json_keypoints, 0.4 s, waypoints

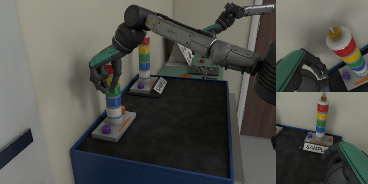R 426 -252 171, 7 49 -87, 99 -14 0, 39, tips 15 9 125, 15 84 126, 6 44 74, -10 40 66, -21 39 59. L 665 232 187, 1 0 -100, -100 2 -1, 5, tips 15 -36 124, 24 -56 125, 6 -56 125, -10 -42 56, -22 -42 51. Base. Camera 399 823 461, 26 -87 -41, -96 -28 -3
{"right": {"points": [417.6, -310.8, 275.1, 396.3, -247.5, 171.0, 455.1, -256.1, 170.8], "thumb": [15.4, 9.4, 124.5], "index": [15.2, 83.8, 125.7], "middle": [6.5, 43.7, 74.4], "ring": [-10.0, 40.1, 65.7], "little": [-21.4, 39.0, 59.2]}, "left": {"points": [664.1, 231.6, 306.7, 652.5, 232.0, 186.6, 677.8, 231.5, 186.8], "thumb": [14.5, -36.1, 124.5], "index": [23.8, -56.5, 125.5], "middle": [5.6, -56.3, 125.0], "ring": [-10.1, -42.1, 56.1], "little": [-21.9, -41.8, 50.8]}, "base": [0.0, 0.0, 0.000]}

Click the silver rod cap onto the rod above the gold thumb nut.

{"right": {"points": [417.8, -311.0, 274.7, 396.5, -247.8, 170.7, 455.4, -256.3, 170.4], "thumb": [15.5, 9.5, 124.5], "index": [15.3, 84.0, 125.7], "middle": [6.5, 43.7, 73.7], "ring": [-10.1, 40.3, 65.7], "little": [-21.1, 39.0, 59.2]}, "left": {"points": [674.2, 194.4, 394.9, 664.9, 194.3, 274.8, 684.9, 196.0, 275.0], "thumb": [16.6, -53.5, 118.3], "index": [21.5, -46.3, 121.4], "middle": [5.2, -47.8, 120.8], "ring": [-10.2, -42.3, 55.9], "little": [-21.4, -41.4, 51.1]}}
